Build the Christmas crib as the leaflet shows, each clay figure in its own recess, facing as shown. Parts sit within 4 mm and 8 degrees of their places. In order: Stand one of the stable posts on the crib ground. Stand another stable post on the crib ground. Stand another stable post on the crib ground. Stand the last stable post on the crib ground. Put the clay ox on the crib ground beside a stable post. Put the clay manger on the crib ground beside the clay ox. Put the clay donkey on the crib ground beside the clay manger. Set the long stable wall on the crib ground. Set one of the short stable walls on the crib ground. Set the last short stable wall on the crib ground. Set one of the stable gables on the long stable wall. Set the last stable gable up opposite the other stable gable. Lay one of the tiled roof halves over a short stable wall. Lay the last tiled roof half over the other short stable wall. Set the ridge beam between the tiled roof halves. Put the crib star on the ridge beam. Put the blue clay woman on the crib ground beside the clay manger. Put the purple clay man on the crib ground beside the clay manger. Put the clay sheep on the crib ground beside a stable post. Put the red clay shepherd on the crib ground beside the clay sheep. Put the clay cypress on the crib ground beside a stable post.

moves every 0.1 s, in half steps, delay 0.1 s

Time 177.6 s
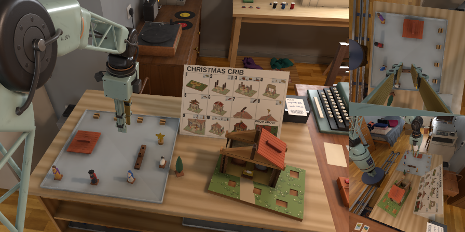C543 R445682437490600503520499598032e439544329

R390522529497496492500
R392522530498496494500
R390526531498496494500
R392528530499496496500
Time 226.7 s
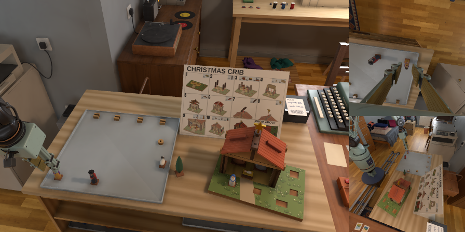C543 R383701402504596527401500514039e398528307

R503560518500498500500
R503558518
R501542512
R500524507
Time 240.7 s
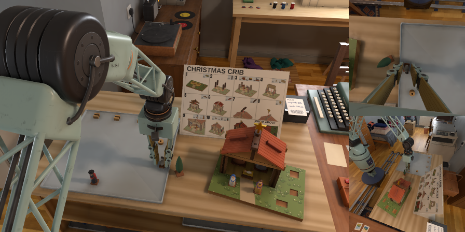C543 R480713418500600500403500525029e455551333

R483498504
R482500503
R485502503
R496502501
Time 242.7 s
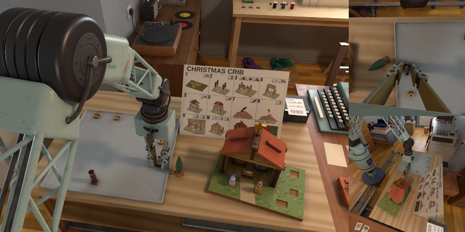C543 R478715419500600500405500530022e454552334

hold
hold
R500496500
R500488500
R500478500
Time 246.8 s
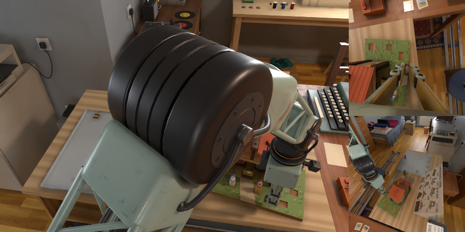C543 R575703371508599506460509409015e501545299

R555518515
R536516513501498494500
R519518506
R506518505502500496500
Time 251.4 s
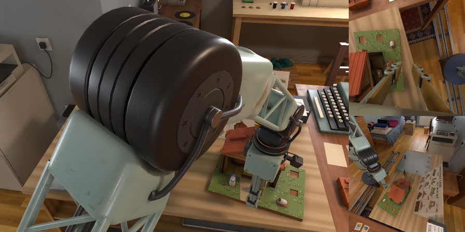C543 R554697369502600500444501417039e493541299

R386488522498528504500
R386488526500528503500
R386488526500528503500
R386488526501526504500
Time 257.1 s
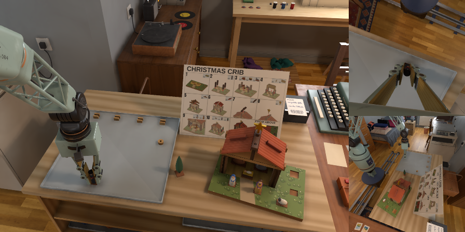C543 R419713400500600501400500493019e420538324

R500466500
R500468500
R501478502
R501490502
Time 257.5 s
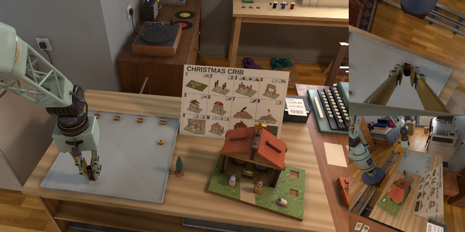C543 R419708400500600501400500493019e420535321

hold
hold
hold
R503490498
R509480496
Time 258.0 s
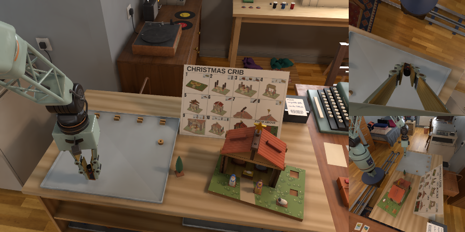C543 R419707400500600500400500493019e420535320

R526472492
R544474489
R571472482
R589470476
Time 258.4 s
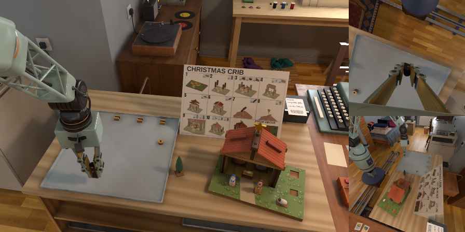C543 R426702398499600501400499493019e425531315

R604472473
R609476474
R612478475
R612480475498502497500
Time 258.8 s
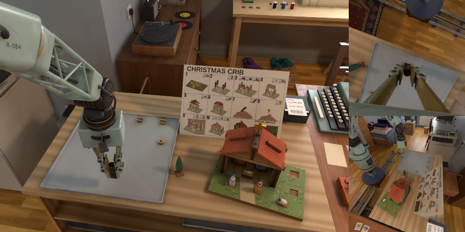C543 R444697394498600501400498493019e434528310

R612484475
R613488476498502497500
R614488478496504498500
R614490478497506500500
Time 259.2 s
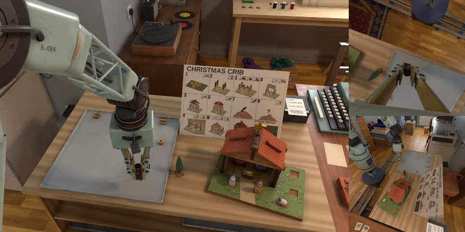C543 R467693389498600501400498494019e446527306

R614490478497506500500
R614492478497506500500
R617492481497506500500
R615494480496504501500
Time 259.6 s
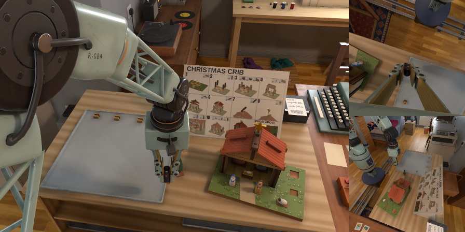C543 R494690384495600499400495499019e462529303

R615494482497504500500
R615496482497506500500
R615496482496506498500
R615496482497506500500
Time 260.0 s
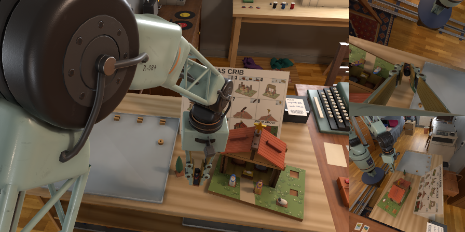C543 R514689381493600498400493502019e472533303

R616498484497504500500
R616500484497504500500
R614500485497506500500
R616502487
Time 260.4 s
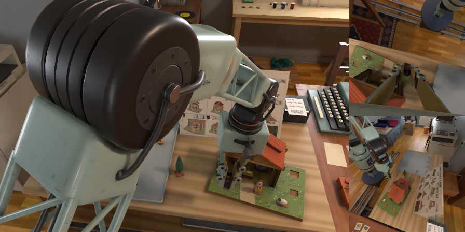C543 R538688377491599496401491505019e486539303

R617504488497504500500
R616506491497506500500
R616510494497506500500
R614512495499506498500
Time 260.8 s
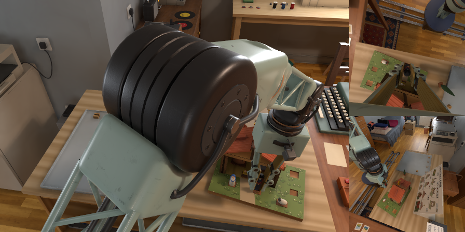C543 R565689374488599494401489510019e504552304

R614518502499504498500
R609522509499504498500
R596532518499504498500
R576538525499502498500
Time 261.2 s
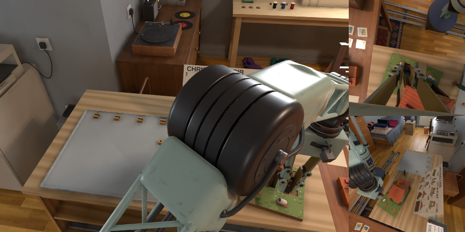C543 R588692375486599493402487514019e519568308

R555544532
R537550538
R517550542
R503550539
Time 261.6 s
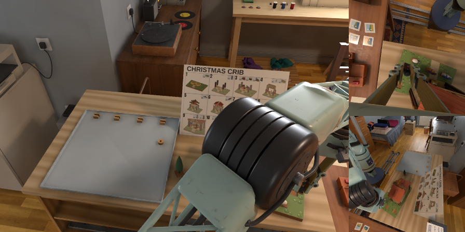C543 R598700380486599492402487514019e526580312

R496542525
R496534512
R498518504502502499500
hold
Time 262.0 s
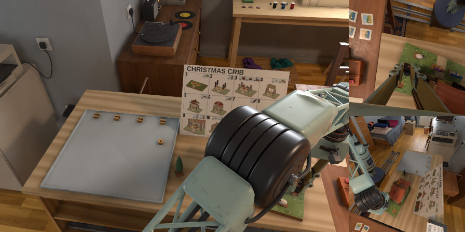C543 R599709385487599492402488514019e527586317

hold
hold
hold
R498504501501500502500
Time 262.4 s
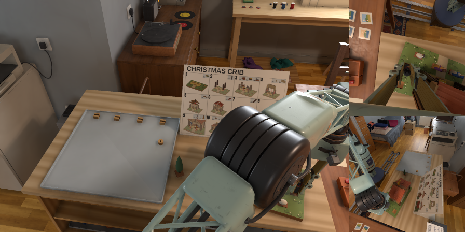C543 R598709386487599493402488515019e527586317

R498508501
R500512500
R500512500
R502508499
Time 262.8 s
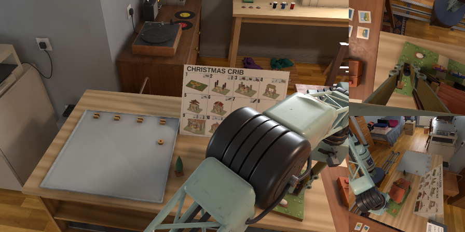C543 R598711386487599493402488515019e528587317

R503504500
R506502501
R504502502502498499500
R501504502504498495500
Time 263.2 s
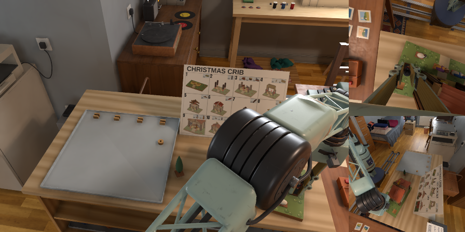C543 R599712386486599493402488515019e528588317

R497504500508500487500
R496504498509500481500
R493504497507500483500
R494504499503500490500
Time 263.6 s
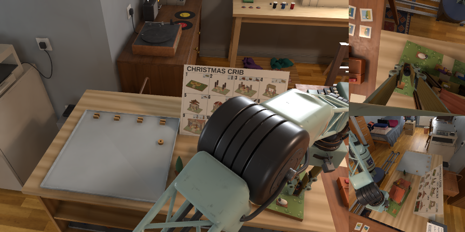C543 R598713386498600500401498514019e522577314

hold
hold
R500502500498500501514
hold
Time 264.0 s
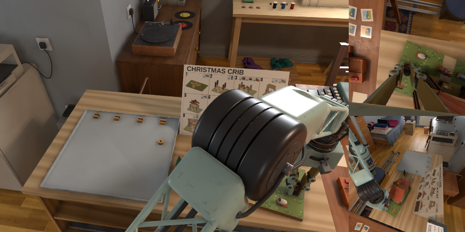C543 R598713385499600500401499514019e522576314

hold
hold
hold
hold
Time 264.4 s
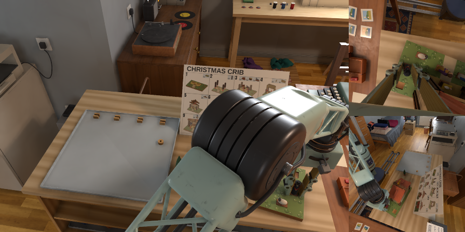C543 R598713385499600499401499514034e522576314

R500498500
R500480500
R500458500
R500428500
R500412500
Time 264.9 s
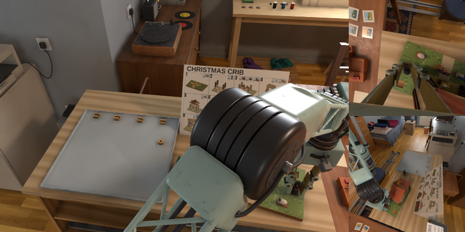C543 R598708385499600500401499514034e520572312

R498394501500504500500
R494388499500508500500
R484390502498516501500
R472394502498522501513
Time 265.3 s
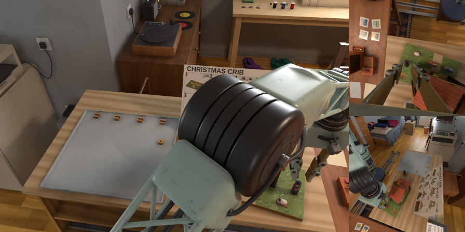C543 R597689385500600500401500516034e516565309

R457410506498526501500
R443424506500526503500
R425442512500526503500
R410454515498528501500
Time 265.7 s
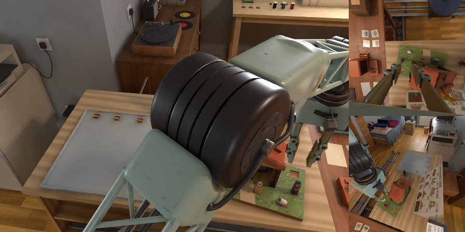C543 R588668386499600501406499535047e505553305

R397464521498530501500
R391472526498530501500
R389486530498530504500
R385496532498532504500
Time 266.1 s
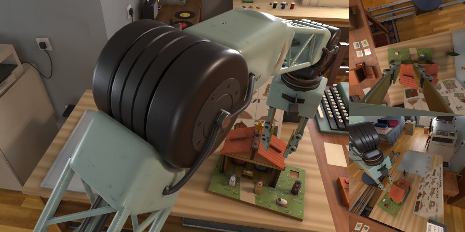C543 R566661391500600500416500554047e491543304

R388508535500532503500
R388512535500532503500
R387516534500530503500
R388520532501530504500
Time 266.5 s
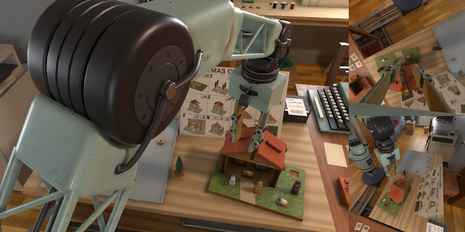C543 R543663398500600500431500572047e478538306

R388522532501530504500
R393528532501532502500
R390534531501532502500
R393538529501530502500
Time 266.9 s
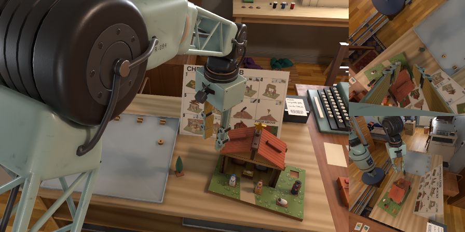C543 R520668404501600500449500586047e467535309

R408544526501524504500
R420550522501520504500
R444552518502512503500
R461554511
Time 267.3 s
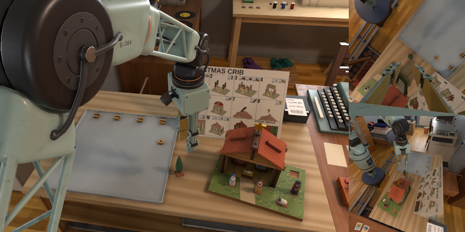C543 R503676409500600500463500593047e462536313

R483550504
R494542502500500503500
R498524501
hold
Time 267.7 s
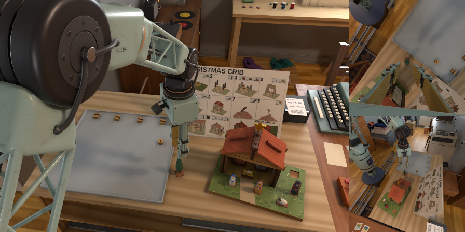C543 R498687410499600500465500594047e461539318

R500500500
hold
hold
hold
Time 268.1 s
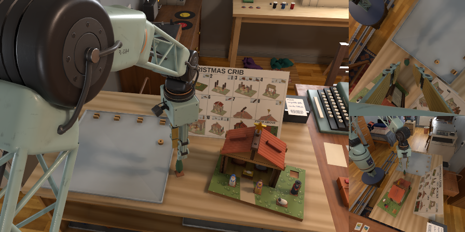C543 R498687410499600500465500594047e461539318

R500514500
R499530498502498499500
R499550498
R499560498
R500566500
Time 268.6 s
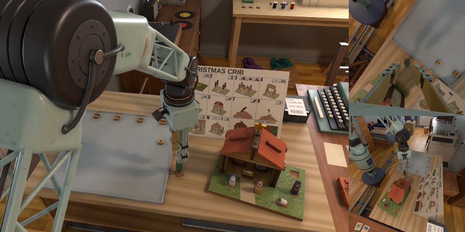C543 R498693410499600501464499593047e462541320

R500566500
R500564500
R500562500
R500544500
